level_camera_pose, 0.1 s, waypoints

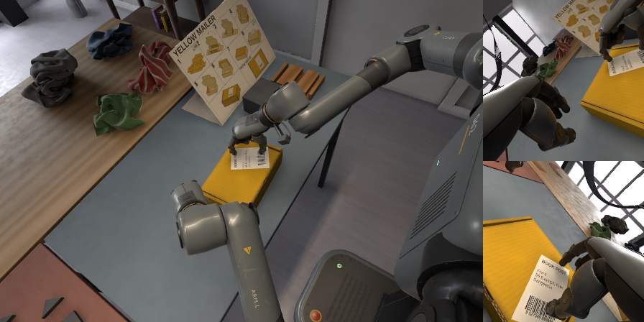R -48 688 492, -4 100 1, -99 -4 13, 41, tips 17 7 124, 27 86 125, 6 44 74, -13 40 66. L -162 630 286, -7 99 11, 49 13 -86, 27, tips 16 -25 124, 25 -68 125, 6 -68 125, -15 -69 121. Base. Camera 794, -8 83 55, 100 10 0
R488672373496600501401496513041t500500500i500500500m500500500r500500500 L460657322493599511549513414027t500500500i500500500m500500500r500500500 B500500500

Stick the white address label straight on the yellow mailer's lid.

R488673373495600501401495512041 L460657322493599511548513413027t500501500r499499500
